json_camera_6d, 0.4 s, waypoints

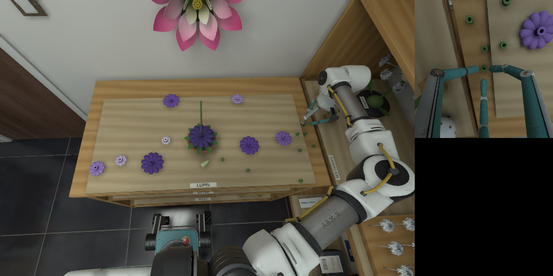R 471 -80 903, -2 41 91, -83 -52 21, 26, tips 0 -20 200, 17 10 200, -17 10 200. Base. Camera 1587, 2 -40 -91
{"arm": {"position": [0.471, -0.080, 0.903], "rotation": [-0.556, 0.753, -0.350, -0.831, -0.516, 0.209], "gripper": 0.026, "thumb": [0.000, -0.020, 0.200], "index": [0.017, 0.010, 0.200], "middle": [-0.017, 0.010, 0.200]}, "base": [0.000, 0.000, 0.000]}

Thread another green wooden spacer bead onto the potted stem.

{"arm": {"position": [0.471, -0.072, 0.923], "rotation": [-0.046, 0.915, -0.401, -0.999, -0.051, -0.002], "gripper": 0.026, "thumb": [0.000, -0.020, 0.200], "index": [0.017, 0.010, 0.200], "middle": [-0.017, 0.010, 0.200]}, "base": [0.000, 0.000, 0.000]}
